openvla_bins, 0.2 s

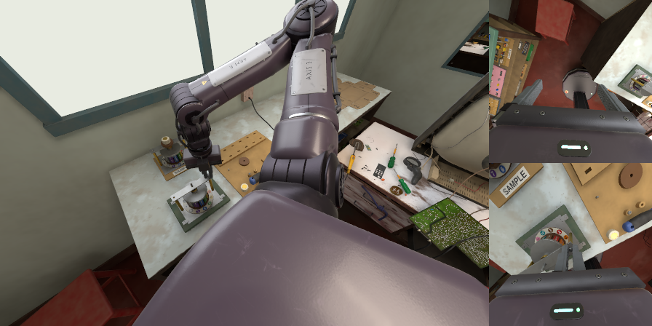R -131 41 590, 0 64 77, 98 -14 12, 8. L -474 207 186, 0 64 77, 45 -69 57, 110. Base. Head -63 50. Camera 612, 0 -64 -77

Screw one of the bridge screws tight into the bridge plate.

128 127 128 128 183 195 0 128 128 128 128 128 128 255 128 128 128 128 128
